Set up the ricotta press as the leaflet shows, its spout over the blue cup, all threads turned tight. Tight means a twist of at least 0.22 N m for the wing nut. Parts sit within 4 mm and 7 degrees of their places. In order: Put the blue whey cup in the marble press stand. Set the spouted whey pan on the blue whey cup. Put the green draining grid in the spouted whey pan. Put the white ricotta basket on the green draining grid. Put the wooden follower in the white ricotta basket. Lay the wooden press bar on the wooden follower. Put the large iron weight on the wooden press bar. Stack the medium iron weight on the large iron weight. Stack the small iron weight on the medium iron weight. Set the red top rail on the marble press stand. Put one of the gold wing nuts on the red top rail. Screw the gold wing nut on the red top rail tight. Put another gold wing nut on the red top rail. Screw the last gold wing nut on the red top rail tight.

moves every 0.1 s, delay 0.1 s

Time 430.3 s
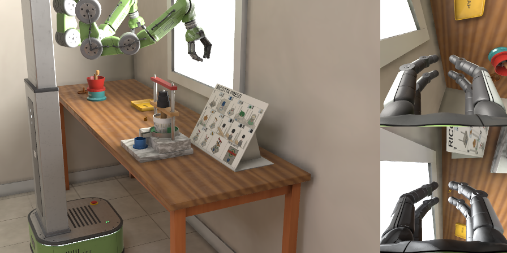C517 R513598854533594505416532455020t518482647i518518647m482518647r482482647e427580840 L425600999523594524408530473020t518518647i518482646m482482646r482518647e367588951

B524511500
B516508500
B508504500
hold
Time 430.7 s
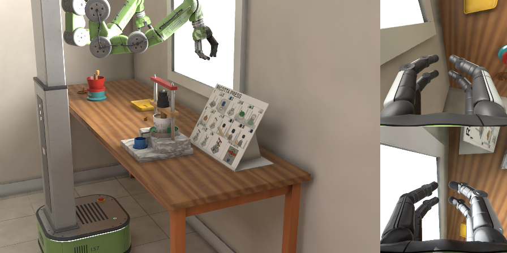C517 R520598863534594505416532455020t518482647i518518647m482518647r482482647e434580850 L432600999523594524408530473020t518518647i518482646m482482646r482518647e374588960

hold
hold
hold
hold
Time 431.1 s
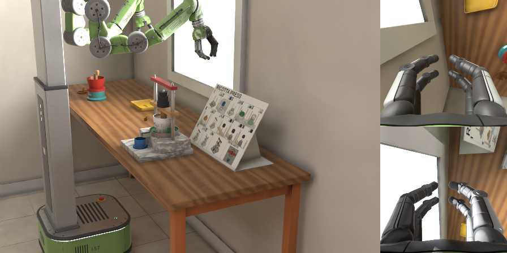C517 R520598863534594505416533456020t518482647i518518647m482518647r482482647e434580850 L432599999524594524409530473020t518518647i518482646m482482646r482518647e374588961

hold
hold
hold
hold
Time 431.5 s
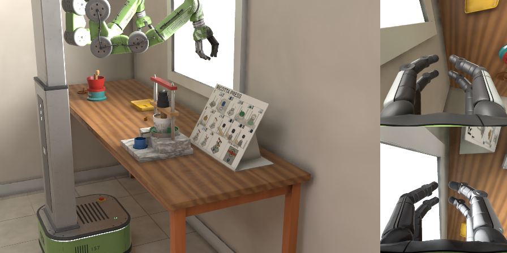C517 R520599863533594505416532456020t518482647i518518647m482518647r482482647e434580850 L433600999523594524408530473020t518518647i518482646m482482646r482518647e374588961

hold
R497509502501502500500
R495520506502503501500
R492532511503506501500
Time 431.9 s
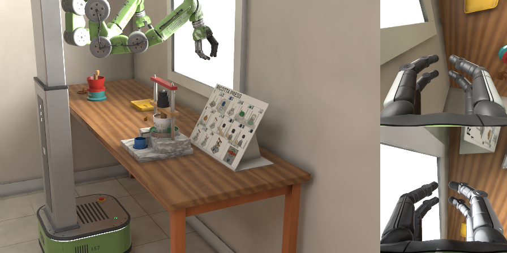C517 R520599863534594505416533457020t518482647i518518647m482518647r482482647e434581850 L432599999524594524409530473020t518518647i518482646m482482646r482518647e374588961

R489539513503508502500
R486545514504511502500
R485546514505513502500
R485548515506514503500
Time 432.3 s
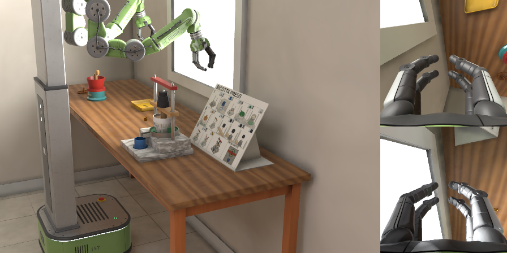C517 R516615868532595506411532468020t518482647i518518647m482518647r482482647e429591851 L432600999524594524408530473020t518518647i518482646m482482646r482518647e374588961

R486547516506515504500
R488547517505516505500
R490547517504516507500
R492547518503515508500
